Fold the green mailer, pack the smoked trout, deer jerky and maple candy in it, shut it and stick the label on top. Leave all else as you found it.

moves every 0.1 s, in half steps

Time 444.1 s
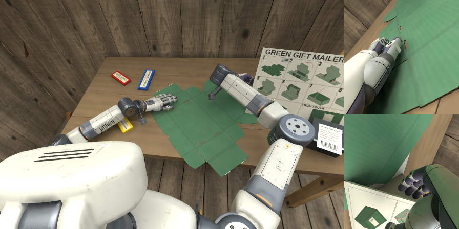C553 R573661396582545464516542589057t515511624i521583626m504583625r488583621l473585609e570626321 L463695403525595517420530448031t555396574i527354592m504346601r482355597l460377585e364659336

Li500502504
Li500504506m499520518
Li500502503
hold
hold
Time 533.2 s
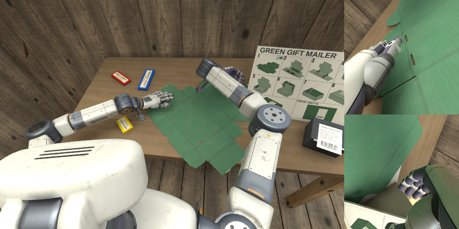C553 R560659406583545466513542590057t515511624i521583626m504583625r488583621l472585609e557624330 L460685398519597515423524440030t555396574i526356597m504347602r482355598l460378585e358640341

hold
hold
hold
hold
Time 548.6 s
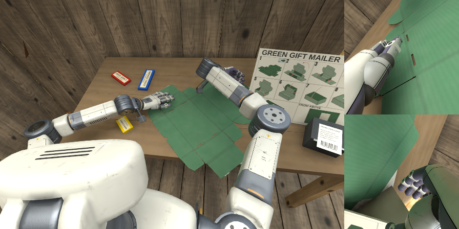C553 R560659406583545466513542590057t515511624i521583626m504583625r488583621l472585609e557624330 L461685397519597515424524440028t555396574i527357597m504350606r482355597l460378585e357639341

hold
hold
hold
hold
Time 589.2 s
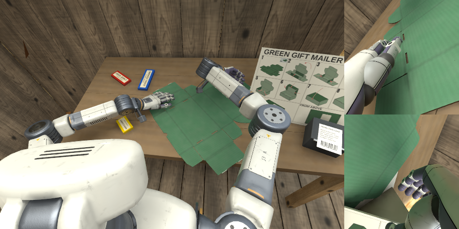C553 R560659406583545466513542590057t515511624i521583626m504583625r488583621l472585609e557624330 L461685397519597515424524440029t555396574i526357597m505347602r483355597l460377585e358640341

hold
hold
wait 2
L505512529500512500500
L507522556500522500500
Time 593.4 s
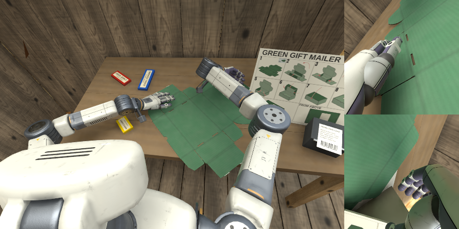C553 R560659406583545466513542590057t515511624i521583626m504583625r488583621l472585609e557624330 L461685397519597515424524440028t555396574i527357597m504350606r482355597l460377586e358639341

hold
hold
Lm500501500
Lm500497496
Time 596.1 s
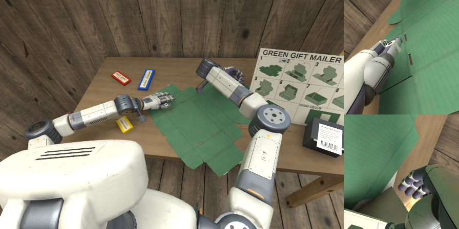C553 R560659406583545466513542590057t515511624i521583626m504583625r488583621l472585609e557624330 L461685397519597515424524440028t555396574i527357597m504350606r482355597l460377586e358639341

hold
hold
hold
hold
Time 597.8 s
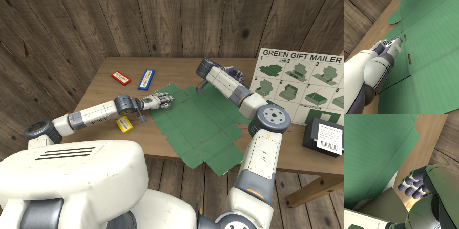C553 R560659406583545466513542590057t515511624i521583626m504583625r488583621l472585609e557624330 L461685397519597515424524440028t555396574i527357597m504350606r482355597l460377586e358639341

hold
hold
hold
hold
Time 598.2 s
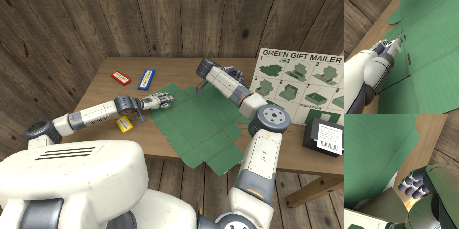C553 R560659406583545466513542590057t515511624i521583626m504583625r488583621l472585609e557624330 L461685397519597515424524440028t555396574i527357597m504350606r482355597l460377586e358639341

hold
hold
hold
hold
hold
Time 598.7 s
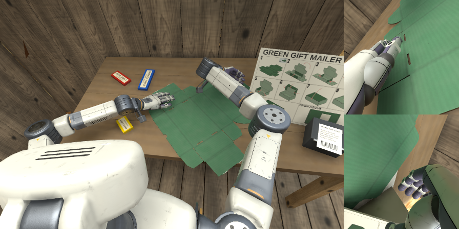C553 R560659406583545466513542590057t515511624i521583626m504583625r488583621l472585609e557624330 L461685397519597515424524440028t555396574i527357597m504350606r482355597l460377586e358639341

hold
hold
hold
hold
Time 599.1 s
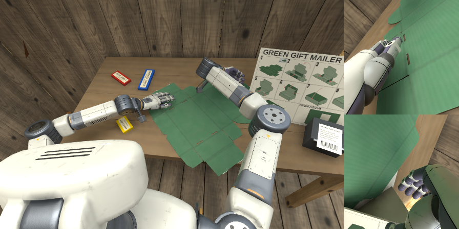C553 R560659406583545466513542590057t515511624i521583626m504583625r488583621l472585609e557624330 L461685397519597515424524440028t555396574i527357597m504350606r482355597l460377586e358639341

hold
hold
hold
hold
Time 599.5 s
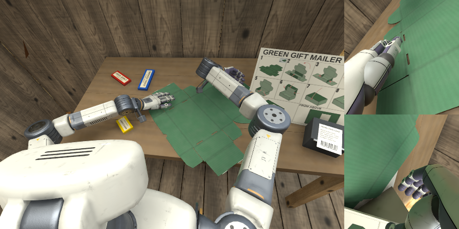C553 R560659406583545466513542590057t515511624i521583626m504583625r488583621l472585609e557624330 L461685397519597515424524440028t555396574i527357597m504350606r482355597l460377586e358639341

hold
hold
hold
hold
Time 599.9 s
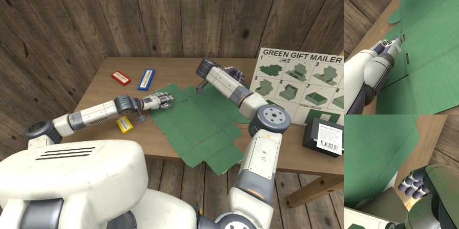C553 R560659406583545466513542590057t515511624i521583626m504583625r488583621l472585609e557624330 L461685397519597515424524440028t555396574i527357597m504350606r482355597l460377586e358639341

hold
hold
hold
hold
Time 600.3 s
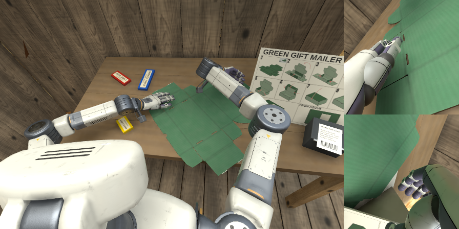C553 R560659406583545466513542590057t515511624i521583626m504583625r488583621l472585609e557624330 L461685397519597515424524440028t555396574i527357597m504350606r482355597l460377586e358639341

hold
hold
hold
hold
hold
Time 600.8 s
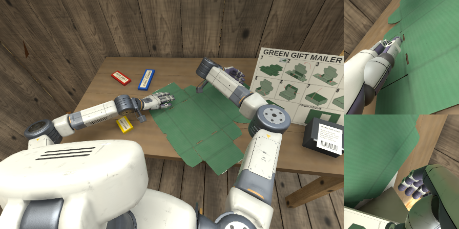C553 R560659406583545466513542590057t515511624i521583626m504583625r488583621l472585609e557624330 L461685397519597515424524440028t555396574i527357597m504350606r482355597l460377586e358639341

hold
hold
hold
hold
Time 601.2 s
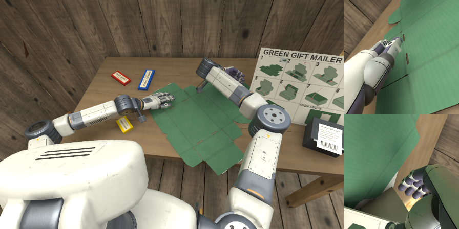C553 R560659406583545466513542590057t515511624i521583626m504583625r488583621l472585609e557624330 L461685397519597515424524440028t555396574i527357597m504350606r482355597l460377586e358639341

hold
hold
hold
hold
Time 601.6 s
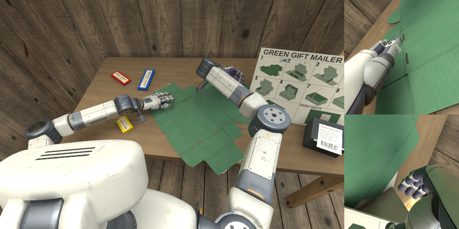C553 R560659406583545466513542590057t515511624i521583626m504583625r488583621l472585609e557624330 L461685397519597515424524440028t555396574i527357597m504350606r482355597l460377586e358639341

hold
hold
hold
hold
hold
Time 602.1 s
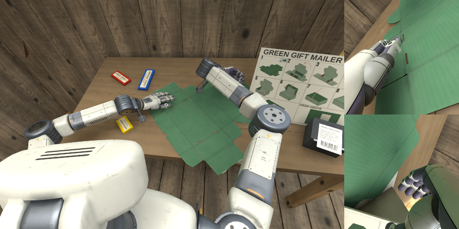C553 R560659406583545466513542590057t515511624i521583626m504583625r488583621l472585609e557624330 L461685397519597515424524440028t555396574i527357597m504350606r482355597l460377586e358639341

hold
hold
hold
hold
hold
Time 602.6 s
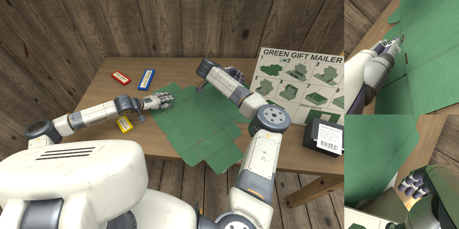C553 R560659406583545466513542590057t515511624i521583626m504583625r488583621l472585609e557624330 L461685397519597515424524440028t555396574i527357597m504350606r482355597l460377586e358639341

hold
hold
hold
Lm500501500
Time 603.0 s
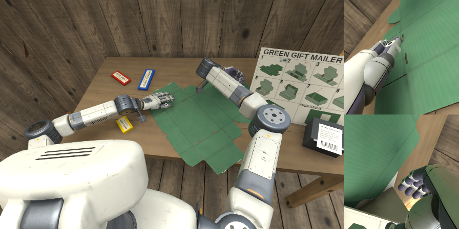C553 R560659406583545466513542590057t515511624i521583626m504583625r488583621l472585609e557624330 L461685397519597515424524440028t555396574i527357597m504350606r482355597l460377586e358639341

Lm500497496
hold
hold
hold
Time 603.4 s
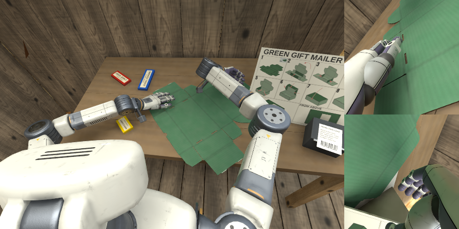C553 R560659406583545466513542590057t515511624i521583626m504583625r488583621l472585609e557624330 L461685397519597515424524440028t555396574i527357597m504350607r482355597l460377586e358639341

hold
hold
hold
hold
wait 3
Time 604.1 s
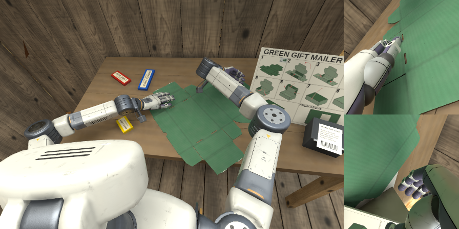C553 R560659406583545466513542590057t515511624i521583626m504583625r488583621l472585609e557624330 L461685397519597515424524440028t555396574i527357597m504350606r482355597l460377586e358639341

hold
hold
hold
hold
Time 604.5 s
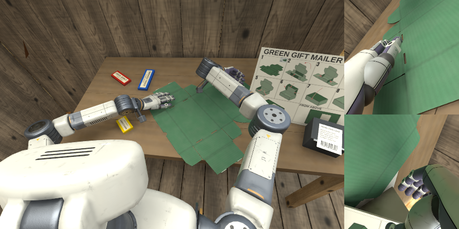C553 R560659406583545466513542590057t515511624i521583626m504583625r488583621l472585609e557624330 L461685397519597515424524440028t555396574i527357597m504350606r482355597l460377586e358639341

hold
hold
hold
hold
L503510533500512500500
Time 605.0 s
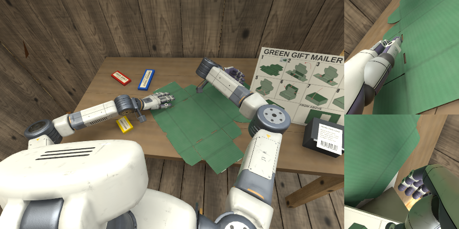C553 R560659406583545466513542590057t515511624i521583626m504583625r488583621l472585609e557624330 L461685397519597515424524440028t555396574i527357597m504350606r482355597l460377586e358639341

L505522560500522500500
L505534553500518500500
L501542524500508500500
L499548506
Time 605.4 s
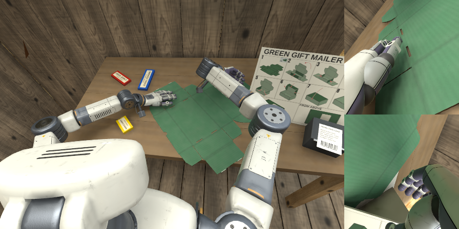C553 R560659406583545466513542590057t515511624i521583626m504583625r488583621l472585609e557624330 L462691406520597512417524449028t555396574i527357597m504349606r482355597l460377586e363640344

L498544499m500497496
L497536489499496502500
L497526479497492505500m500502501r501501502
L497520467494490506500i500502503m501504504r501501502
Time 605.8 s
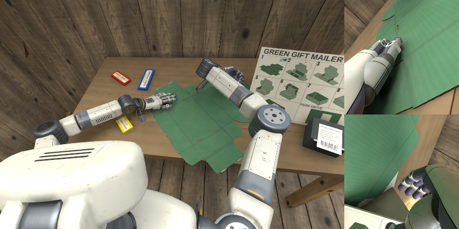C553 R560659406583545466513542590057t515511624i521583626m504583625r488583621l472585609e557624330 L462695405523596516419528448032t555396574i527354594m503343598r482353594l460377586e362643343

L495518459494488506500m501505505r501502503e486506489
L494518461496488507500i500504505m502505505r501503504
L494514468496490507500m502506506r501504505
L496494481493494507500i501505505m502507506
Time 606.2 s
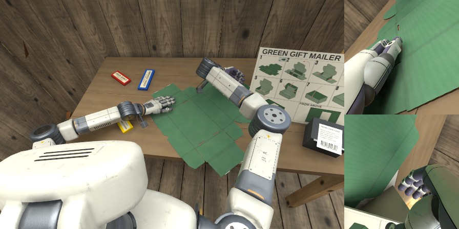C553 R560659406583545466513542590057t515511624i521583626m504583625r488583621l472585609e557624330 L461695398522596518424528442032t555396574i526355595m504344599r482353595l460377586e359645340

L496470491i501504504r501504505
L498452496i501503504m501504502
L498444499498500503500i500501501r500500499
L501460498i500499499m499498499
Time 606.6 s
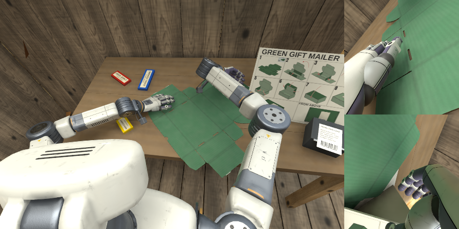C553 R560659406583545466513542590057t515511624i521583626m504583625r488583621l472585609e557624330 L461687397519597515424525440027t555396574i527359599m505349602r483357600l460377586e358641341

Li500498498m499498500r499498498
L500500500
hold
hold
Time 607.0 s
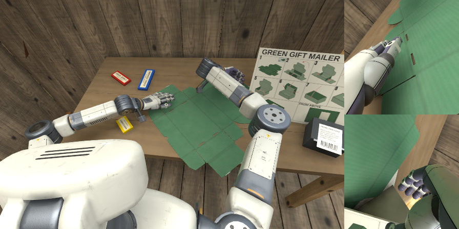C553 R560659406583545466513542590057t515511624i521583626m504583625r488583621l472585609e557624330 L461685397519597515424524440030t555396574i527356597m504347602r482355598l460377586e358640341

hold
hold
hold
hold
hold
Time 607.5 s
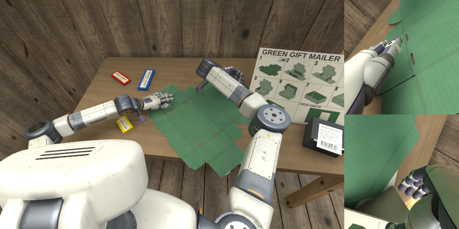C553 R560659406583545466513542590057t515511624i521583626m504583625r488583621l472585609e557624330 L461685397519597515424524440030t555396574i527357597m504347602r482355598l460377586e358640341

hold
hold
hold
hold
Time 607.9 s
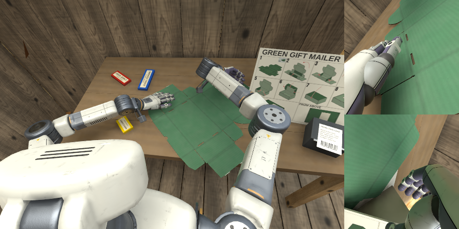C553 R560659406583545466513542590057t515511624i521583626m504583625r488583621l472585609e557624330 L461685397519597515424524440030t555396574i527357597m504347602r482355598l460377586e358640341

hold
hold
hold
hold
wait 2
